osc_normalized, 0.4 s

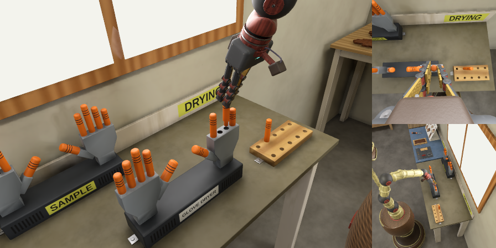R 552 148 295, 40 -3 -92, -7 -100 0, 17. Base. Camera 162 642 651, 62 -53 -57, -69 -72 -8

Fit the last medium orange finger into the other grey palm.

[-0.001, -0.003, -0.035, 0.000, 0.000, 0.000, 0.84, 0.000, 0.000, 0.000]
